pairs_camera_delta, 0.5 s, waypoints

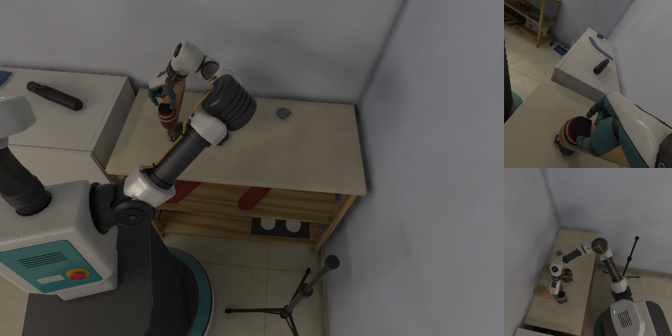R -304 -220 1016, -6 61 79, -97 -22 9, 24, tips 15 20 125, 14 76 127, 6 44 75, -10 40 66, -22 39 60. Base. Camera 922, 3 -55 -84

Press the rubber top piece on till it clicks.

position x=+1 y=+2 z=-6 rotation rx=-0.4 ry=-0.4 rz=-0.4 grip=+19 thumb thumb_x=-1 thumb_y=-16 thumb_z=-1 index index_x=+1 index_y=+7 index_z=-1 middle middle_x=+0 middle_y=+0 middle_z=+0 ring ring_x=+0 ring_y=+0 ring_z=+0 little little_x=+0 little_y=+0 little_z=+0 | base forward=+0 left=+0 turn_left=+0.0
